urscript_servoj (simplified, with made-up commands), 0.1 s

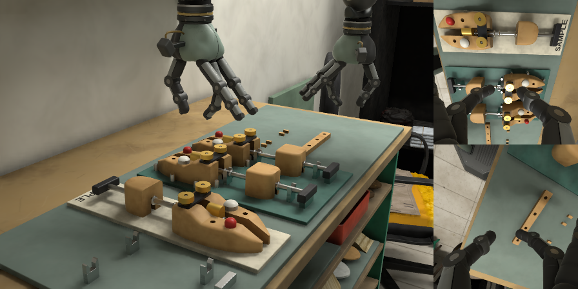R joints 112 61 -121 134 -74 0 129, 379 -282 1037, 0 0 -100, 85 52 0, 31, tips 0 -25 145, 23 102 130, 0 23 146, -23 103 129. L joints 119 21 -126 103 -60 21 -13, 526 116 1088, 0 0 -100, 100 -4 0, 34, tips 0 27 145, 23 -103 129, 0 -25 146, -23 -100 131. Torso joints 850. Base. Camera 52 790 1320, 51 -79 -34, -84 -54 1
right: servoj([1.9621, 1.0622, -2.1114, 2.3380, -1.2993, 0.0036, 2.2491])
right: rq_move(193)
right: set_thumb([0.000, -0.025, 0.145])
right: set_index([0.023, 0.102, 0.130])
right: set_middle([0.000, 0.023, 0.146])
right: set_ring([-0.023, 0.103, 0.129])
left: servoj([2.0834, 0.3695, -2.1934, 1.8049, -1.0479, 0.3627, -0.2244])
left: rq_move(186)
left: set_thumb([0.000, 0.027, 0.145])
left: set_index([0.023, -0.103, 0.129])
left: set_middle([0.000, -0.025, 0.146])
left: set_ring([-0.023, -0.100, 0.131])
set_torso([0.850])
set_base([0.000, 0.000, 0.0000])

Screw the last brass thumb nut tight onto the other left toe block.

right: servoj([1.9670, 1.0616, -2.1089, 2.3397, -1.3033, 0.0097, 2.2515])
right: set_middle([0.000, 0.024, 0.146])
left: servoj([2.0806, 0.5217, -2.2104, 1.8585, -1.0918, 0.3144, -0.2917])
left: set_thumb([0.000, 0.027, 0.144])
left: set_index([0.023, -0.102, 0.129])
left: set_ring([-0.023, -0.102, 0.129])
set_torso([0.848])
set_base([0.000, 0.000, 0.0002])
